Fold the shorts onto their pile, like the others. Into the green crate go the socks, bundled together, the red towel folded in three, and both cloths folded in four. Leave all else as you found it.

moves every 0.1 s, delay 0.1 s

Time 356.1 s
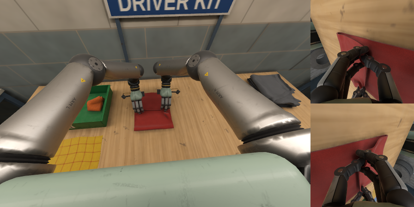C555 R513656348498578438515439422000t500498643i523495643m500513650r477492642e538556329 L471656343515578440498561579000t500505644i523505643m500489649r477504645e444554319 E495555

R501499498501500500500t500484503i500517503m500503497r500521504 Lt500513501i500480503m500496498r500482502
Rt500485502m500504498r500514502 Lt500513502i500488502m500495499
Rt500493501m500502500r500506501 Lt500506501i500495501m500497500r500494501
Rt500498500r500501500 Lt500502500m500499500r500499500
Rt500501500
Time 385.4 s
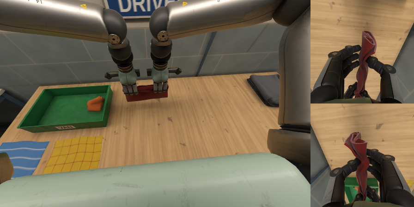C555 R501604351499600509511509401009t500489644i523510646m500515647r477510645e568510320 L467604347499600509489491599010t500512643i523488646m500485646r477488645e409507301 E495555

R498494500 L497494500500501501500
R500498499
Rt500511495
Ri500495498
hold
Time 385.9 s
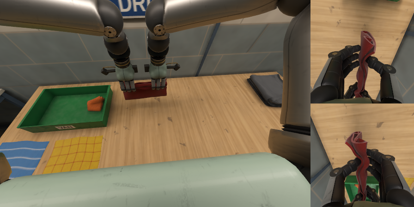C555 R499601352499600509511509401009t500489644i523510646m500515647r477510646e566506318 L465600348499600509490491599010t500512643i523488646m500485646r477488645e408505300 E495555

hold
hold
hold
hold
R500499499500501500500
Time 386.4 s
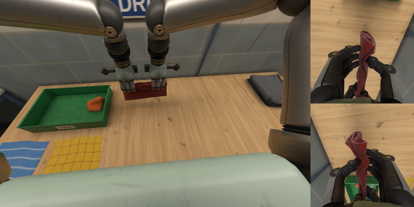C555 R499601352499600509511509401009t500489644i523510646m500515647r477510646e566506318 L465601348499600509490491599010t500512643i523488646m500485646r477488645e408505300 E495555

hold
hold
hold
hold
hold
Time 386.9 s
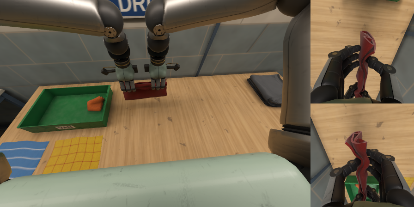C555 R499601352499600509510509401009t500489644i523510646m500515647r477510646e566506318 L465601348499600509490491599010t500512643i523488646m500485646r477488645e408505300 E495555

hold
B500505500
B500512500
B500520500
B500528500
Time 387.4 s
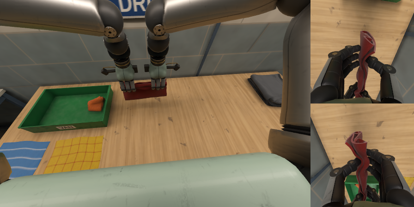C555 R499601352499600509510509401009t500489644i523510646m500515647r477510646e564506318 L465601348498600509490491599010t500512643i523488646m500485646r477488645e407505300 E495555

B499536501
B499542501
B500549500
B500554500
B499558501
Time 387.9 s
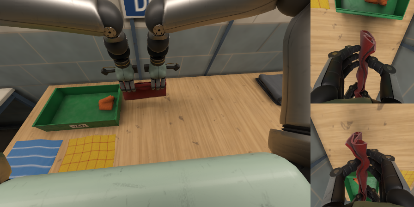C555 R499601352499600509510509401009t500489644i523510646m500515647r477510646e565506318 L465600348499600509490491599010t500512643i523488646m500485646r477488645e407505300 E495555

B499562501
B499567500
B499569500
B500570501
B500571501
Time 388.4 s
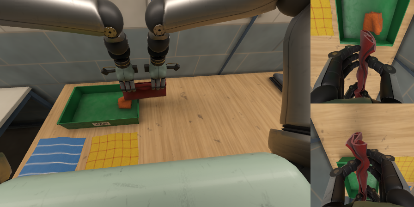C555 R499601352499600509510509401009t500489644i523510646m500515647r477510646e566506318 L465601348499600509490491599010t500512643i523488646m500485646r477488645e408505300 E495555

B499570501
B499568501
B500565501
B500562501
B499560500
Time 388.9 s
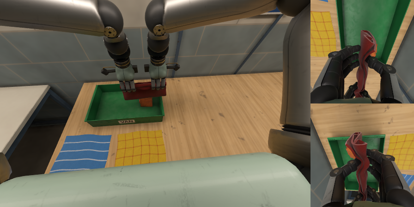C555 R499601352499600509510509401009t500489644i523510646m500515647r477510646e567506318 L465601348499600509490491599010t500512643i523488646m500485646r477488645e409505300 E495555

B499554500
B499547501
B500542501
B500536500
B500528500
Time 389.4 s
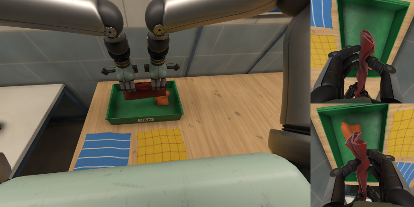C555 R499601352499600509510509401009t500489644i523510646m500515647r477510646e567506318 L465601348499600509490491599010t500512643i523488646m500485646r477488645e409505300 E495555

B499520500
B500511500
hold
hold
hold
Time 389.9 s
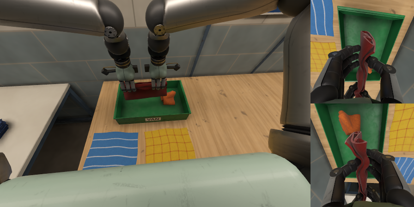C555 R500601352499600509510509401009t500489644i523510646m500515647r477510646e567506318 L466601348499600509490491599010t500512643i523488646m500485646r477488645e409505300 E495555

hold
hold
hold
hold
hold
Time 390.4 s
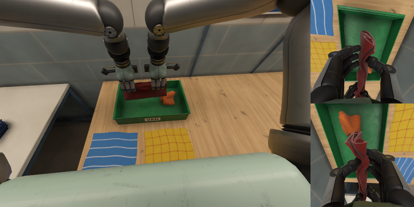C555 R499601352499600509510509401009t500489644i523510646m500515647r477510646e566506318 L465601348499600509490491599010t500512643i523488646m500485646r477488645e408505300 E495555

hold
hold
hold
hold
hold
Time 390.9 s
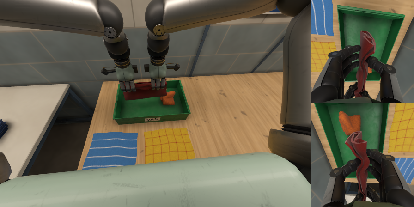C555 R499601352499600509510509401009t500489644i523510646m500515647r477510646e566506318 L465601348499600509490491599010t500512643i523488646m500485646r477488645e408505300 E495555

hold
hold
hold
hold
hold
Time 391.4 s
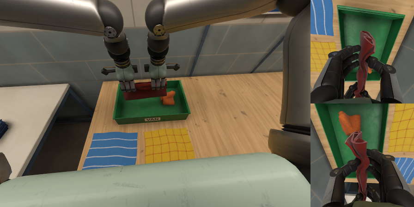C555 R499601352499600509510509401009t500489644i523510646m500515647r477510646e566506318 L465601348499600509490491599010t500512643i523488646m500485646r477488645e408505300 E495555

R499500503 L498500503
R497500508501500500500 L497500508501500500500
R495501513502500500500 L495502514502500500500
R493503517503500500500 L493503518503500500500
R492504519504500501500 L492504520503501500500
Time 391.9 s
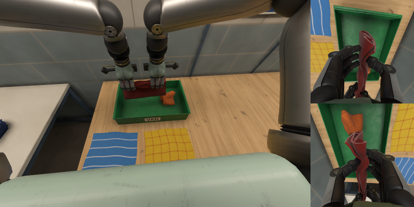C555 R498601355499600510510510401009t500489644i523510646m500515647r477510646e563507319 L464601352499599510490490599010t500512643i523488646m500485646r477488645e408506301 E495555

R493505520504501501500 L492505520503501501500
R494507519503501500500 L493507519504500501500t500491497
R494507519503500500500 L493507519504500500500m500507498
R493508519504500501500 L493508518503500500500i500505498r500504499
R493509518504500501500 L493509518503501500500
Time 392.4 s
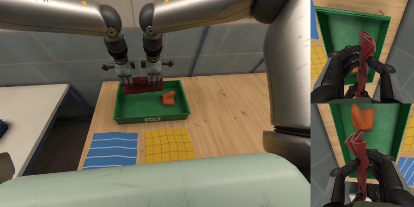C555 R493605366499599515510515402009t500489644i523510646m500515647r477510646e557510321 L459605363498599516490484598010t500512643i523488646m500485646r477488645e409509303 E495555

R494510518504500500500 L494510518504501500500t500491496m500508498
R494510518504500500500 L493510518504500501500r500504499
R494511517 L493512517503500501500e507508507
R495512517503501501500 L495512518503500500500t500490496
R496513517503500501500 L495513517503500500500
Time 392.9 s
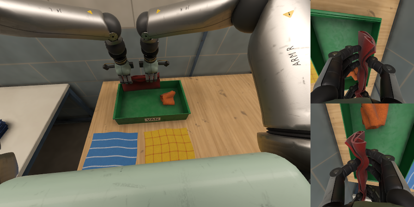C555 R490611377498598521510521403009t500489644i523509646m500515647r477510646e551516323 L456611374498598521491479597010t500512643i523488645m500485646r477489645e411514306 E495555

R496513516503500500500 L495514515503500500500r500504499
R496515514503500500500 L495515514503500500500i500505499
R496516512503500500500 L496516512e503518508
R497519509503500500500e490514503 L497518509503500501500m500508498e500522508
R499521506503500501500e493513503 L498521505i500505498e499521508
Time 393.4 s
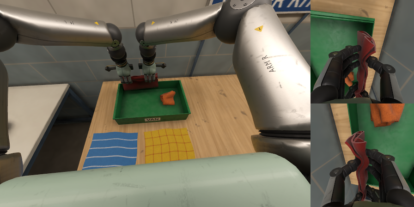C555 R487620386498597525509525404009t500489644i523509646m500515647r477509646e545523325 L453620383498597525491475596010t500513644i523489646m500485646r477489645e412520309 E495555

R499522502r500496498 L499522502502500500500t500489495
R501522499 L500522499i500505498r500504498
R501522497 L501522497
R501521495 L501521495
R502518490 L501518489r500504499
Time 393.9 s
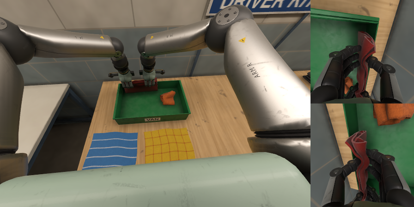C555 R486632387497596527509527404009t500489644i523509646m500515647r477509645e543530327 L452632384497596527491472596009t500513644i523489646m500486647r477489645e411529312 E495555

R503516483 L502515483
R503513480 L502513480
R502513479500500500500 L502513479
R502513481499500500500 L502513480499500500500e492515500
R503513481 L502513481e492516500
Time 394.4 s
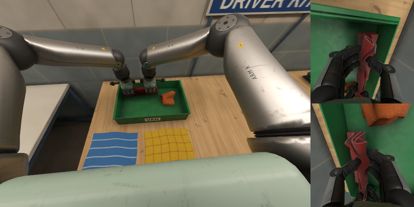C555 R487641380497596528509528404009t500489644i523509646m500515647r477509645e546533328 L453641376497596528491472596009t500513644i523489646m500486647r477489645e408533312 E495555

R503513481498500500500 L502514481498500500500
R502513480498500499500 L502513480498500500500
R502513479497500499500 L502513479497500500500m500508497
R502513480496500500500 L502512481496500500500
R503514482496500500500 L502514482495500500500
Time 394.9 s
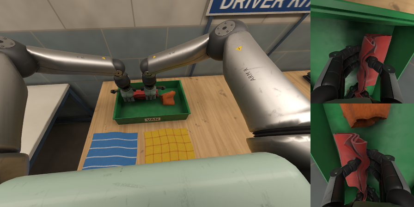C555 R488649369498597524509524403008t500489644i523509646m500515647r477509645e547537329 L454649366498597524491476597009t500513644i523489646m500486647r477489646e404539311 E495555

R503515484495500500500 L502515483495500499500
R502512488495500500500 L501511488496500499500
R501507492497500499500 L500507492497500500500
R501502496
R501500498499500500500 L501500498
